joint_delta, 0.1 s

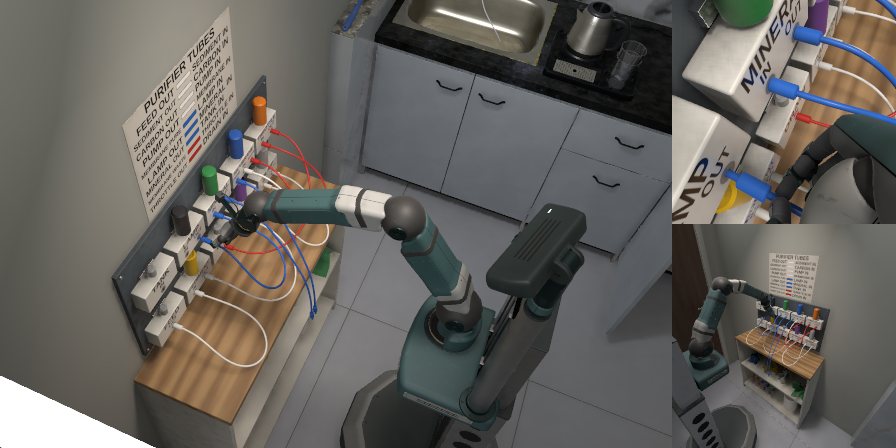R joints -5 27 88 40 112, 707 79 1081, 50 60 -62, 6 -74 -67, 0, tips 18 38 107, 19 53 108, 6 45 63. Torso joints 625. Base. Camera 115 889 2517, 18 -57 -80, -92 -38 6

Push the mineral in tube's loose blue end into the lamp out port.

R502508488504499500t501513492i503488492m500500501 B500500500
